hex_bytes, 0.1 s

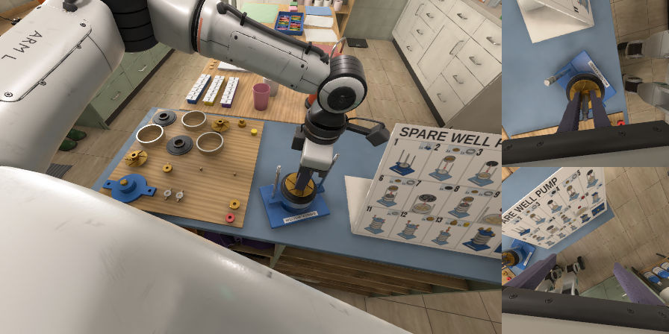R 481 157 40, 0 100 0, 62 0 -78, 128. L 126 415 255, 0 100 0, -27 0 -96, 21. Base. Head 23 54. Camera 1358, 0 81 58, 100 0 0

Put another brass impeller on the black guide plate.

800800800800800800000800800800800800800B54800800800800800
